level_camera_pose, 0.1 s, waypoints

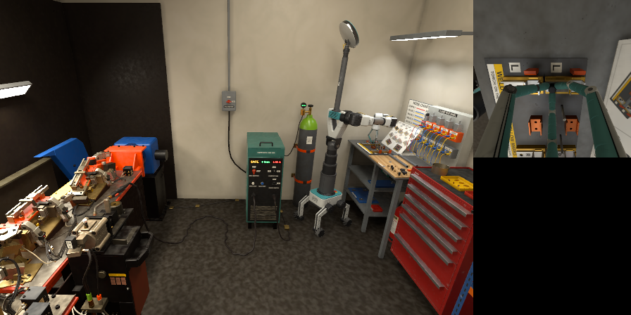R 1544 937 2899, 0 100 1, 86 0 -51, 12, tips 0 -13 199, 11 6 199, -11 7 199. Base. Camera 1830, 0 36 93, 100 0 0
R886734975500600501586500449012t500500500i500500500m500500500 B500500500

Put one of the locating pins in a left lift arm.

R886734975500600500586500449019t500496500i503502500m497501500
